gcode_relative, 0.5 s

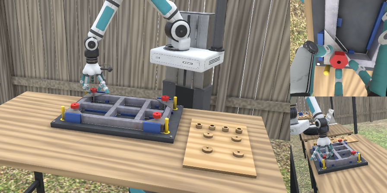R 420 -300 75, 0 0 -100, 91 -41 0, 50, tips 0 -33 146, 113 -37 129, 19 27 147, -19 27 147, -113 -37 129. Base. Camera 1450 797 597, -76 -55 -35, -59 81 2

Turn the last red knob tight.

G91 G1 X0.3 Y0.1 Z-0.6 A0.2 B0.0 C55.4 S49.7
